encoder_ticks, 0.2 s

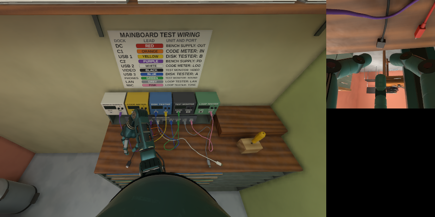R joints -16 24 80 37 -98 164, 402 197 87, -58 11 -80, -54 -79 29, 33, tips 0 -25 152, 22 12 152, -22 12 152. Torso joints 774. Base. Head 0 50. Camera 108 0 814, 64 0 -77, 0 -100 0
1870,2324,2960,2469,933,3909,33,0,-25,152,22,12,152,-22,12,152,774,0,0,2048,2048,2617

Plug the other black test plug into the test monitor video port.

1894,2299,2888,2513,971,3960,33,0,-25,152,21,13,152,-21,13,152,774,0,0,2048,2048,2616
